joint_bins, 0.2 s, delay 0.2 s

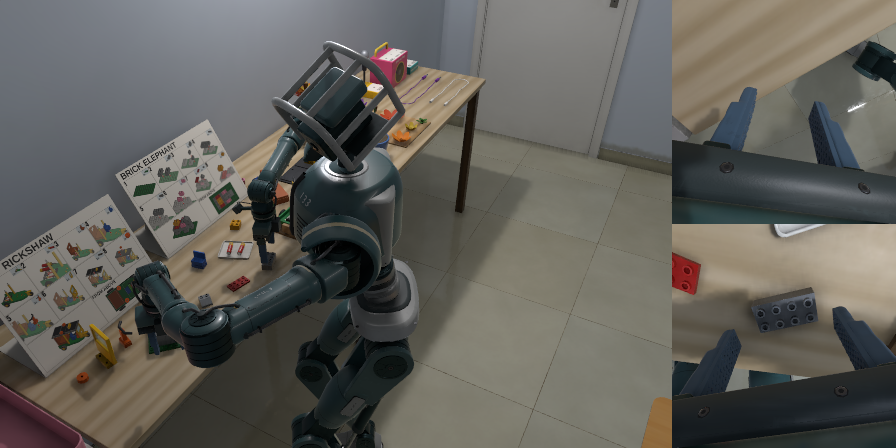R joints 63 72 -94 138 -118 78 -103, 266 -251 58, -1 0 -100, -12 -99 0, 86. L joints 93 46 -104 104 89 -79 -16, 448 203 130, -1 2 -100, -96 -27 0, 50. Torso joints 400. Base. Camera 36 1194 1194, 1 -81 -59, -100 0 -2

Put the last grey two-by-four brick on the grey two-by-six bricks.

128 128 128 128 128 128 128 199 128 128 128 128 128 128 128 115 128 128 128 128
